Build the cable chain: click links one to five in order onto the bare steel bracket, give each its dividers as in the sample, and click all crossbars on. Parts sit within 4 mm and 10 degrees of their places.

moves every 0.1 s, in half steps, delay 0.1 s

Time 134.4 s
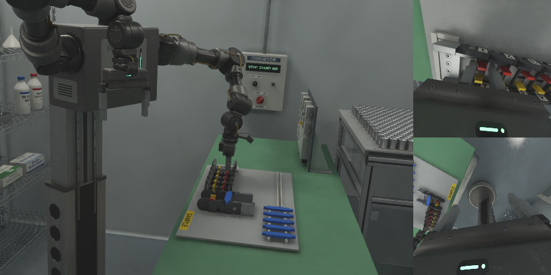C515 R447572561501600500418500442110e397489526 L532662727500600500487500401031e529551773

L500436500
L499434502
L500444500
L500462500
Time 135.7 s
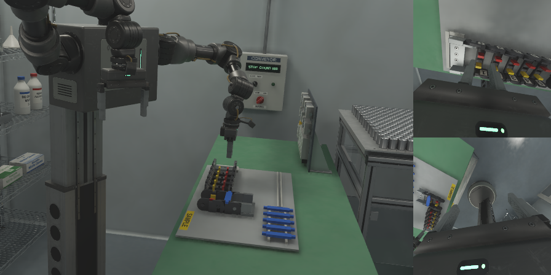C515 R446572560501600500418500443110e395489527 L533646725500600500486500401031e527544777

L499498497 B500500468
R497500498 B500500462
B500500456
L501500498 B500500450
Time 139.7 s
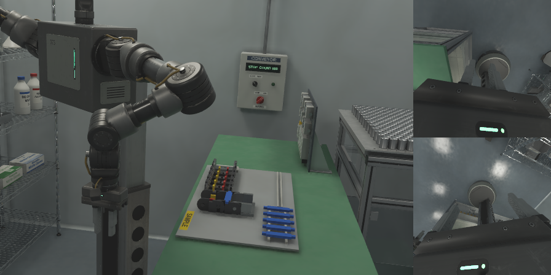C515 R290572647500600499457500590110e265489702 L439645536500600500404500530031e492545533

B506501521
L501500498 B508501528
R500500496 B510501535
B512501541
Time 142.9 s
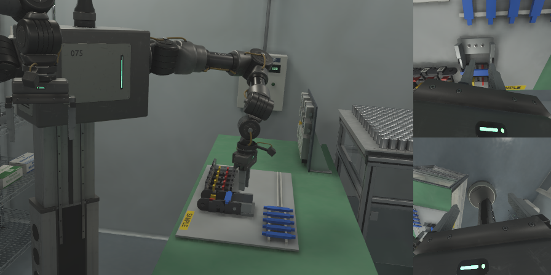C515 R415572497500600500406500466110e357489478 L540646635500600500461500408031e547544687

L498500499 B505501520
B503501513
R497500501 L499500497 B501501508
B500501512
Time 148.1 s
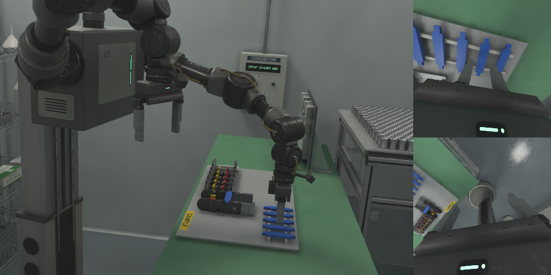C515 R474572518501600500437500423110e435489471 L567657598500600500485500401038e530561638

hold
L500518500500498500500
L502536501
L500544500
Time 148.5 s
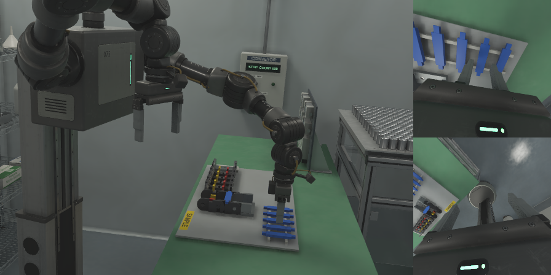C515 R474572518501600500437500423110e435489471 L567658598500600500485500401038e529561637

L500534500
L501520498
hold
hold
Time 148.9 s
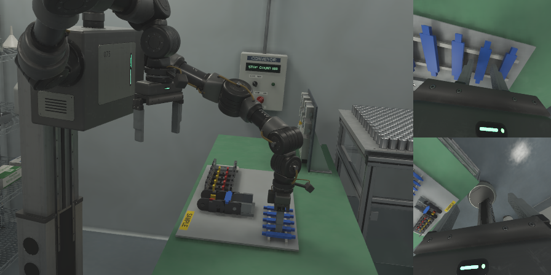C515 R474572517501600500437500423110e435489471 L567665598500600500485500401038e526566633

hold
L500498500500500500462
hold
L498500499
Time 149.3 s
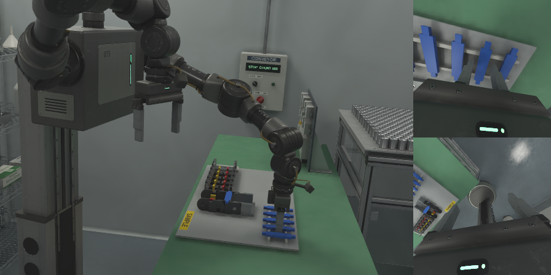C515 R474572518501600500437500423110e435489471 L567665598500600500485500401038e526567633

hold
L499500502
hold
L499488502
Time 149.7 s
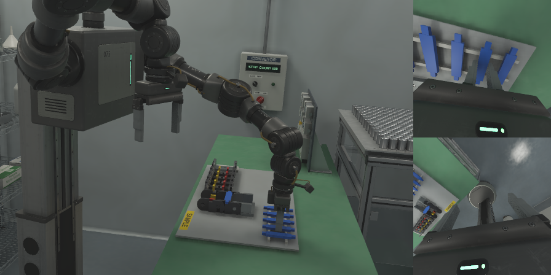C515 R474572518501600500437500423110e435489471 L567665597500600500485500401021e526567633

L500468500
L501442503
L495422508
L479422534e537440587
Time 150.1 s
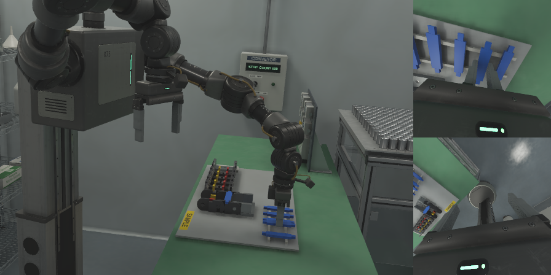C515 R474572518501600500437500423110e435489471 L567659598500600500485500401021e529562637

L455444568501500503500e533456620
L437472597e522476641
L430488612500498504500
L429498614500498507500
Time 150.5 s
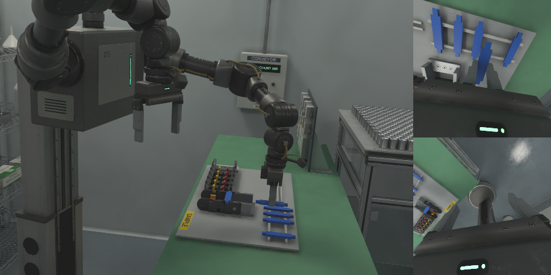C515 R474572517501600500437501423110e435489471 L559647609500600500485500401021e536553659

L426502614
L426502611501500506500
L427502610501500506500
L426502611500500507500
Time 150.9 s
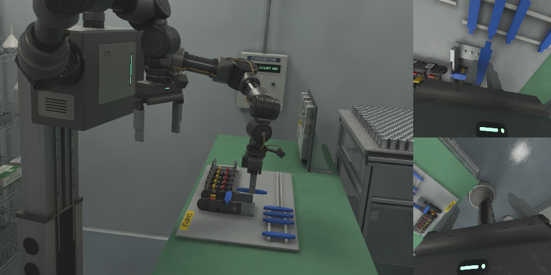C515 R474572518501600500437500423110e435489471 L545647632497600500486500401021e534553686

L424502613500500507500
L428502611501500506500
L430504607501498506500e452490595
L439512594
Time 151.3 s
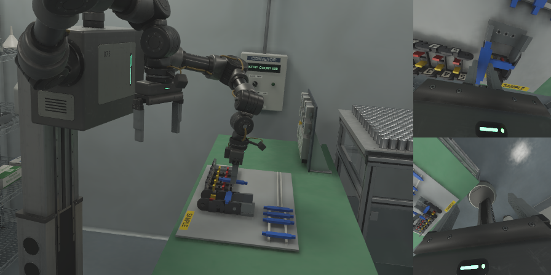C515 R474572518501600500437500423110e435489471 L530647655494600501486500401021e526553709

L452522574501500503500
L466530550
L484532525
L495526508
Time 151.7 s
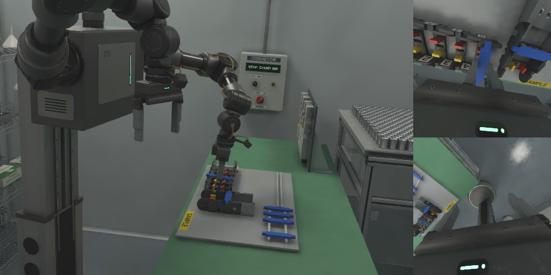C515 R474572518501600500437500423110e435489471 L520651671492600501487500401021e518553723

L499514502
hold
hold
hold
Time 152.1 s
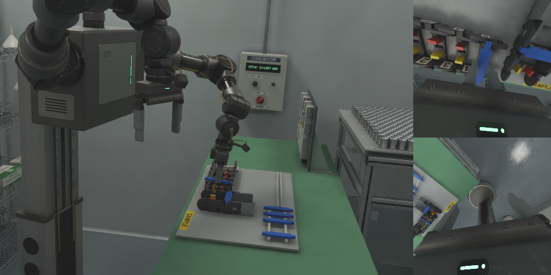C515 R474572518501600500437500423110e435489471 L520654672492600501487500401021e517555723

hold
hold
hold
L500506500
L500512500500498500500
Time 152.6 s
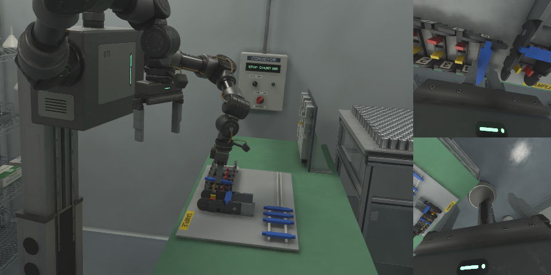C515 R474572518501600500437500423110e435489471 L520654672492600501487500401021e517555723

L501512498
L504508498
L504506500499500497500
L502506501499500494500
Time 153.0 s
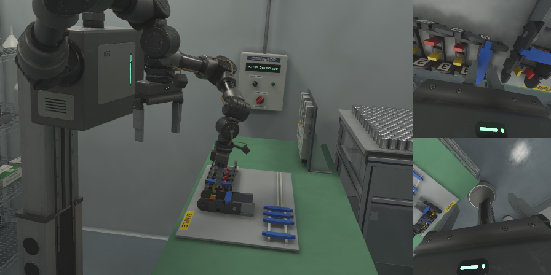C515 R474572518501600500437500423110e435489471 L520656672492600501488500401021e517556722

L500508500497500489500
L498512499499500487500
L497516501499500490500
L497518501
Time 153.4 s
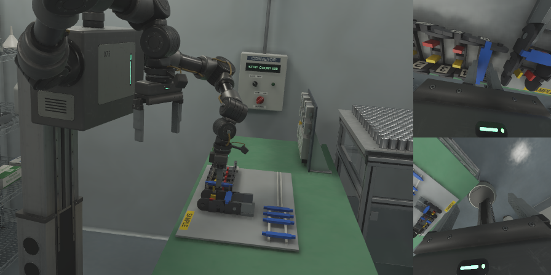C515 R474572518501600500437500423110e435489471 L520658672499600500487500401021e516557724

L497520501
L498518499
L498512499
L498506499
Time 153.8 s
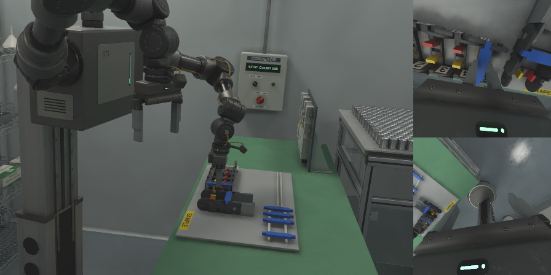C515 R473572518501600500437501423110e435489471 L520658672501600500487500401021e516557724

L498500499
L498496499
hold
hold
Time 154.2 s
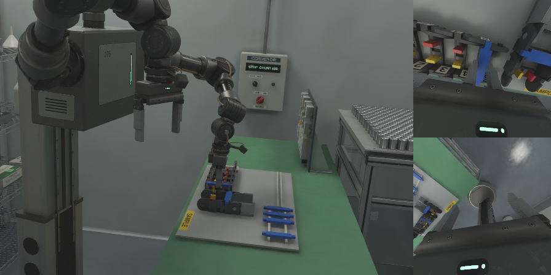C515 R474572518500600500437500423110e435489471 L520658672500600500487500401021e516558724

L498498499
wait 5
L500500500
hold
L500500500500500500517
hold
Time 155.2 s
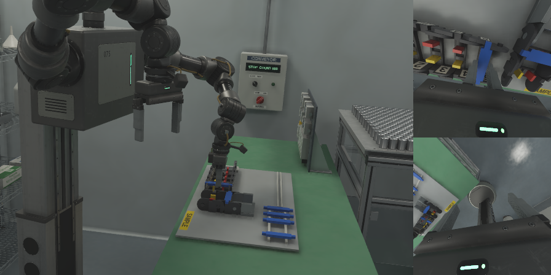C515 R474572518501600500437500423110e435489471 L520658672500600500487500401021e516558724

hold
hold
hold
L498484499
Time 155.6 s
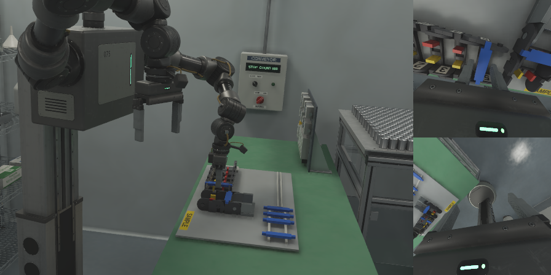C515 R474572518501600500437500423110e435489471 L520658672500600500487500401038e516558724

L499462497
L512450477
L527452449
L542468418
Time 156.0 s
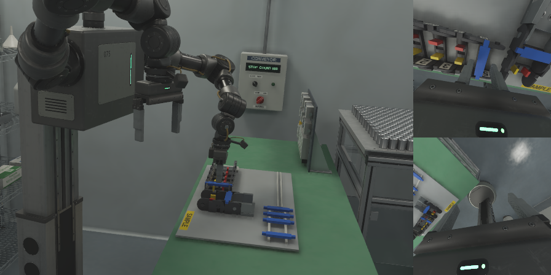C515 R474572518501600500437500423110e435489471 L521652670501600500487500401038e516555724

L554486395
L562496383
L563498381
L561500385500502500500e546492378
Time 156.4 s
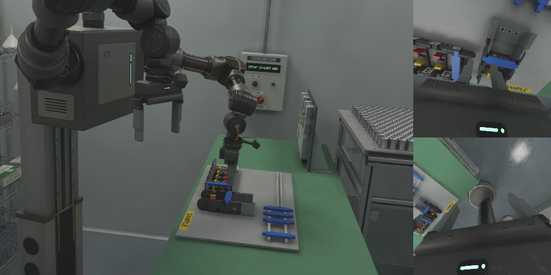C515 R474572518501600500437500423110e435489471 L531648651500600500487500401038e527555706

L559500383e540478372
L561498385e529482374
L562498383
L561500385
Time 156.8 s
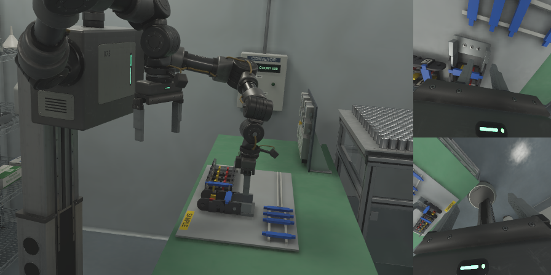C515 R474572518501600500437500423110e435489471 L543647626500600500486500401038e535552680

L562500383
L561500385
L559502386
L553514401501502498500
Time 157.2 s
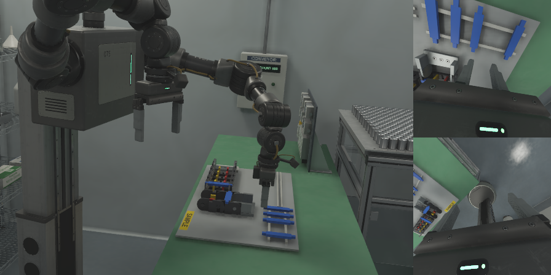C515 R474572518501600500437500423110e435489471 L556647603499600500486500401038e535553653

L540532421
L526540450
L515542476e459532434
L508532495e480520476
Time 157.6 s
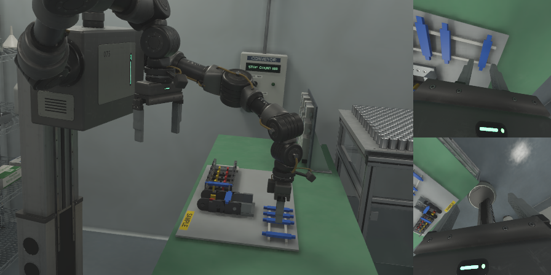C515 R474572517501600500437500423110e435489471 L564652585499600501486500401038e525558625

L502516504498500499500e495512497
L502504504498500499500
hold
hold
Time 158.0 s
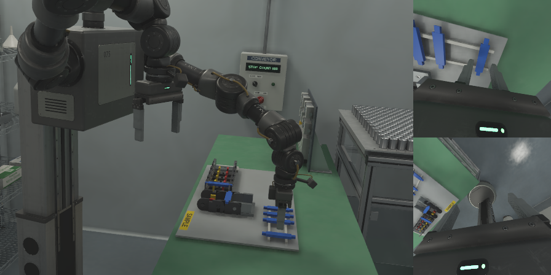C515 R474572518501600500437500423110e435489471 L565656585500600500486500401038e522561621

L498508499
L499518502
L498528503
L501534503
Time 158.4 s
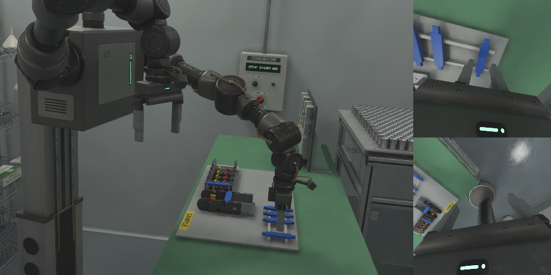C515 R474572517501600500437500423110e435489471 L565658585500600500485500401038e521563620

L498534499
L501524498
L501514498
hold
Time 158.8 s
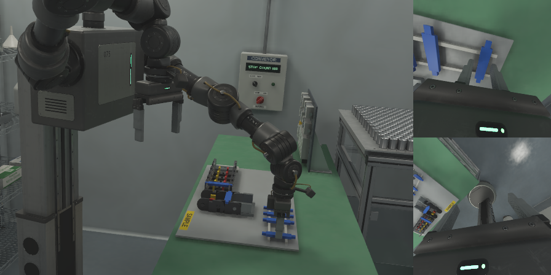C515 R474572518501600500437500423110e435489471 L565664585500600500485500401038e516569616

hold
hold
L499500502500500500462
hold
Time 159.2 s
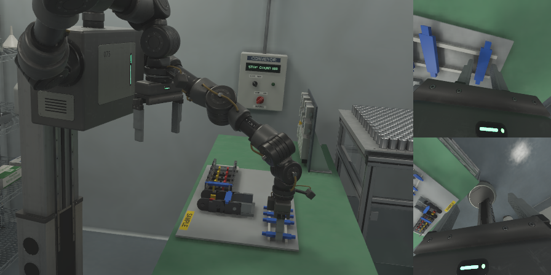C515 R474572518501600500437500423110e435489471 L565665585500600500485500401038e515570615

hold
hold
hold
hold
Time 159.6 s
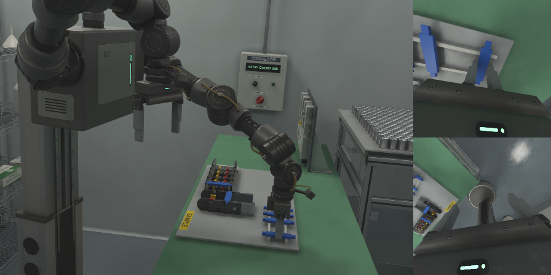C515 R474572518501600500437500423110e435489471 L565665585500600500485500401021e515570615

hold
L502488501
L500468500e528464522
L498442503e555440548
L496418507e565424566
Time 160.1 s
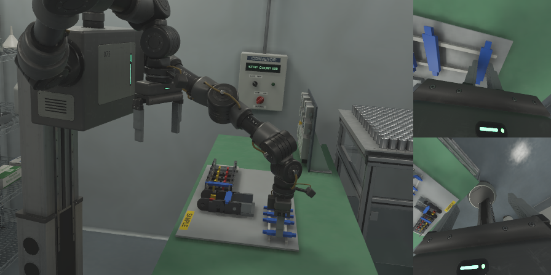C515 R474572517501600500437500423110e435489471 L565663585500600500486500401021e517567617

L487424532501500503500e564428590
L472446563
L459470588
L453484605500498504500
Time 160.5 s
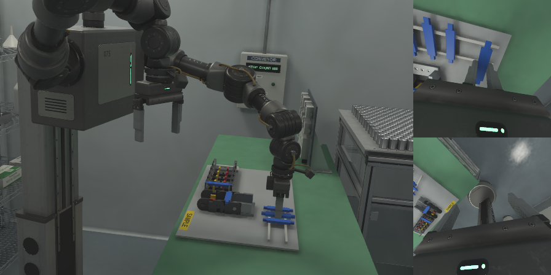C515 R474572517501600500437500423110e435489471 L562649591500600501485501401021e531553636

L451496613
L447502618
L444502620501500506500
L445502619
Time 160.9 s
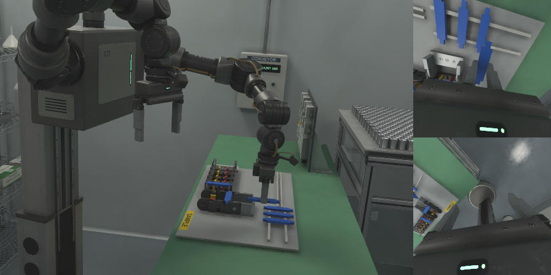C515 R474572518501600500437500423110e435489471 L553647613499600500486500401021e536551664

L446502617501500506500e487492615
L445502619501500506500
L446500620501498506500
L447500618501498506500
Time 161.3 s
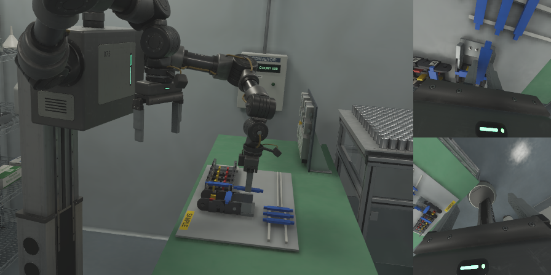C515 R474572518501600500437500423110e435489471 L543647637497600501486500401021e534550689

L447500618
L447500615500500504500
L447502615500500504500
L450504610
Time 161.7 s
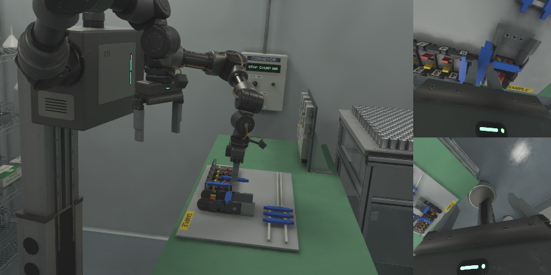C515 R474572518501600500437500423110e435489471 L532647661494600501487500401021e525549712

L453508601502500504500
L464518584
L475528560
L486534534
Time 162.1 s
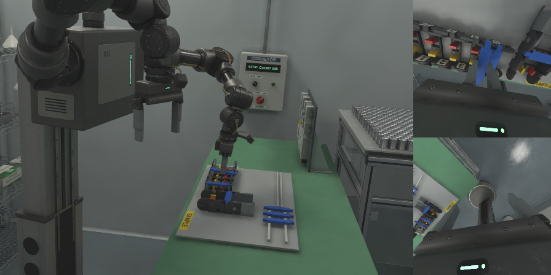C515 R474572518501600500437500423110e435489471 L523649681492600501487500401021e513548730

L495528511
L499516502
hold
hold
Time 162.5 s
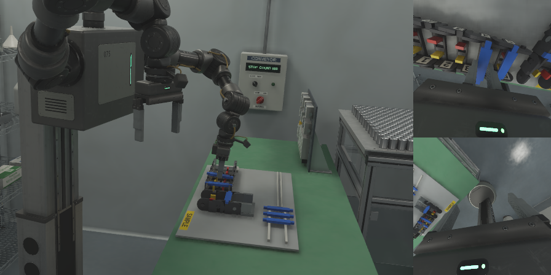C515 R474572518501600500437500423110e435489471 L521654686492600501487500401021e511550732

hold
hold
hold
hold
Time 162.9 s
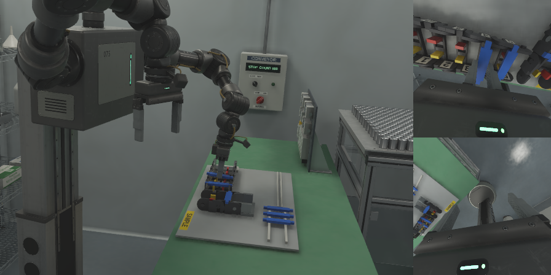C515 R474572518501600500437500423110e435489471 L521654686492600501487500401021e511550732

L500506500
L500512500
L503512499
L506508499
L506506499499500497500
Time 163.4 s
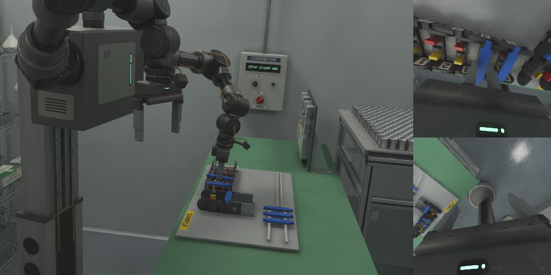C515 R474572518501600500437500423110e435489471 L521656686492600502487500401021e511551731

L501506498498500492500
L500508500497500489500
L497512501499500487500
L499514502
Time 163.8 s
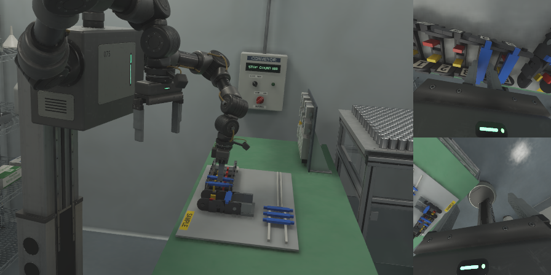C515 R474572518501600500437500423110e435489471 L522657685496600501487500401021e510552732

L497518501499500497500
hold
hold
L499510502
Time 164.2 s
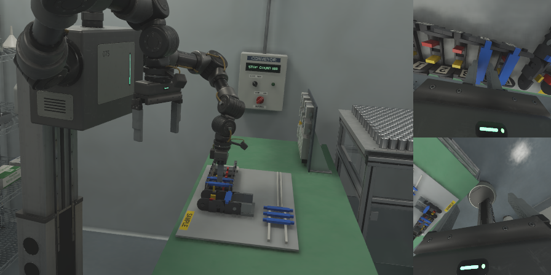C515 R473572517501600500437501423110e435489471 L522658686500600500487500401021e509553733

L499504502
L499500502
L500496500
L500494500
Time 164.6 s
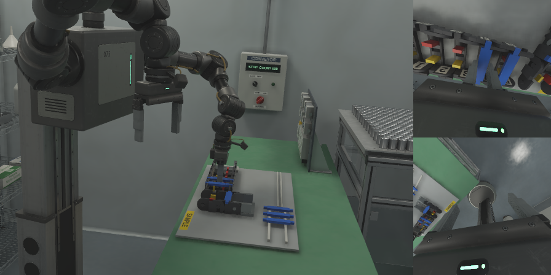C515 R474572518501600500437500423110e435489471 L522658686500600500487500401021e509553734

hold
hold
hold
L498500499
hold
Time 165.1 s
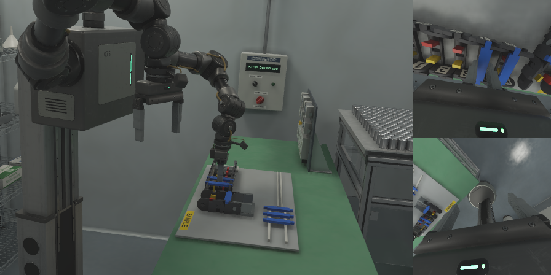C515 R474572518501600500437500423110e435489471 L522658686500600500487500401021e509552734

hold
hold
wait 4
L500500500500500500517
hold
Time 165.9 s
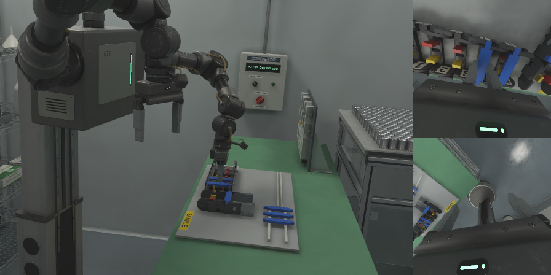C515 R474572518501600500437500423110e435489471 L522658686500600500487500401021e509553734

hold
hold
L500494500
L500476500
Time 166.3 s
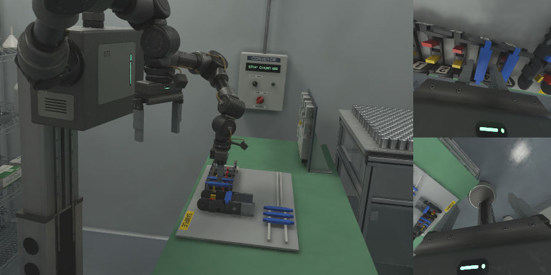C515 R474572518501600500437500423110e435489471 L522658685500600500487500401038e509553733

L504456493
L518450471
L532456445
L550474420
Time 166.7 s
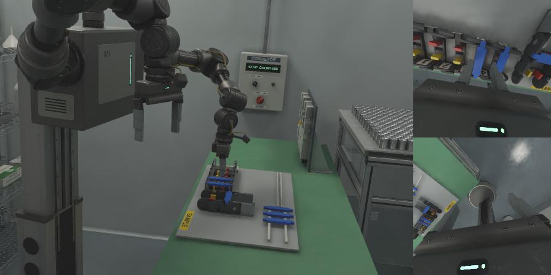C515 R474572518501600500437500423110e435489471 L524650682500600500487500401038e509550734

L562490404
L567498396
L566498395e564502398
L566498395e558500392
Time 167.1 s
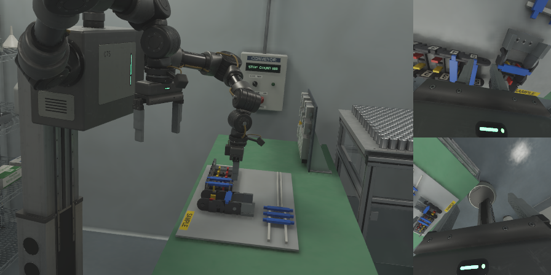C515 R474572518501600500437500423110e435489471 L536648663500600500487500401038e522551718

L565500397
L566500395500502500500
L566500395
L566500395
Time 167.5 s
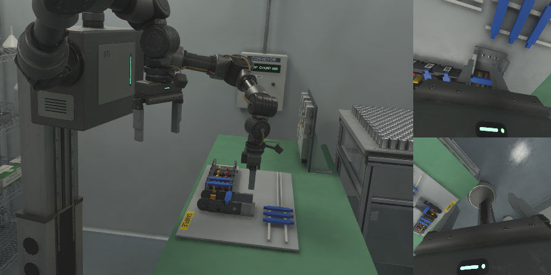C515 R474572518501600500437500423110e435489471 L550648641499600500486500401038e532551695

L565500399
L563502400
L558508407499502497500
L548522424
